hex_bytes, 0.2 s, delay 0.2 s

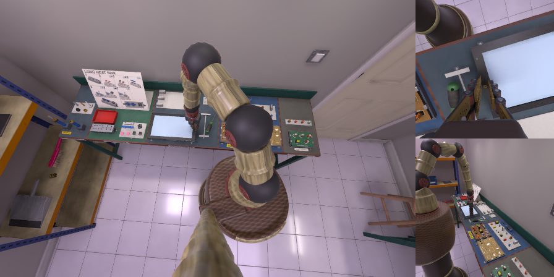R -88 1013 473, -1 100 0, -95 -1 31, 17. Base. Camera 1054, 0 93 36, 100 0 0

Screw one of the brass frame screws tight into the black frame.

7FF7FE808804803772DEF800800800
